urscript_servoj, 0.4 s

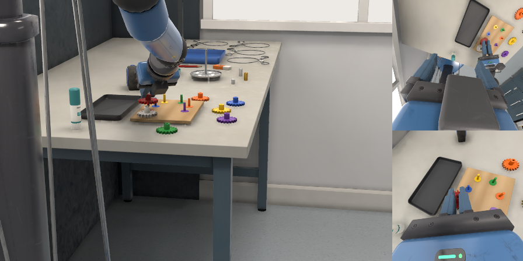R joints 11 -4 71 56 -30 108, 532 -210 63, 76 27 -60, 34 -94 0, 13. L joints -31 32 84 0 -115 31, 530 -54 309, 0 0 -100, 0 -100 0, 94. Torso joints 816. Camera -1065 -302 434, 96 -2 -28, -2 -100 0
servoj([0.1933, -0.0686, 1.2336, 0.9841, -0.5199, 1.8838]) # right
rq_move(220) # right
servoj([-0.5408, 0.5500, 1.4608, -0.0001, -2.0089, 0.5408]) # left
rq_move(0) # left
set_torso([0.816])

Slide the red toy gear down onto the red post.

servoj([0.1684, -0.0755, 1.2299, 0.9622, -0.4618, 1.9398]) # right
rq_move(255) # right
servoj([-0.5409, 0.5493, 1.4628, -0.0001, -2.0098, 0.5410]) # left
